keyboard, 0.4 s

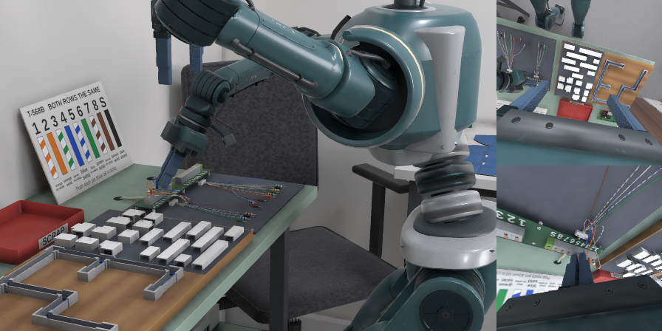R -169 522 1590, -45 87 -19, 40 1 -92, 4. L -108 250 1339, 0 100 0, -35 0 -94, 110. Base. Camera 1376, 0 29 96, 100 -1 0

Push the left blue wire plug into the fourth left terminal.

R> f6 x4
